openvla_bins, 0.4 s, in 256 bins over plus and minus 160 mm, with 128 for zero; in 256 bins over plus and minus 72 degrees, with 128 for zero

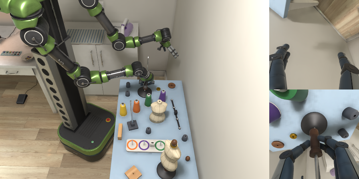R 85 -41 1531, -1 37 93, -99 -11 3, 15, tips 0 -16 145, 12 17 146, -12 15 146. L 293 -303 1720, 47 58 67, -51 -44 74, 126, tips 0 75 145, 12 -74 147, -12 -74 147. Base. Camera 1977, 0 -68 -74

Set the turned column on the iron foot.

124 131 139 128 129 127 1 128 128 128 128 128 128 128 128 128 128 128 128 128 128 128 255 128 128 128 128 128 128 128 128 128 128 128 128
